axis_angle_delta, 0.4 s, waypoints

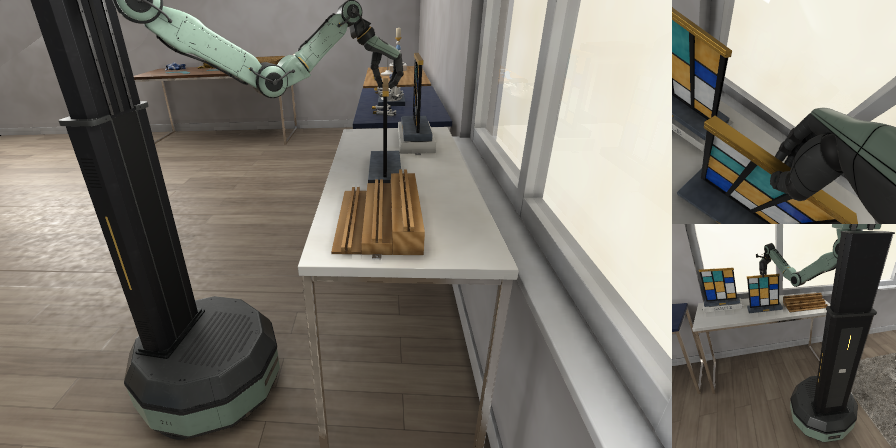R 678 458 1131, -1 8 -100, 98 19 1, 15, tips 19 35 149, 27 69 150, 5 69 150, -16 68 145. Base. Camera 874 -1091 1381, -23 86 -46, 97 23 -5

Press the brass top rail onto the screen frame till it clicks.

position: -0.1 0.0 -0.3; rotation: 0.31 0.94 -0.11 1.4; gripper: 0.1; thumb: -0.2 1.6 -0.5; index: 0.0 -0.9 -0.3; middle: 0.0 -0.4 -0.2; ring: -0.1 -0.2 0.0
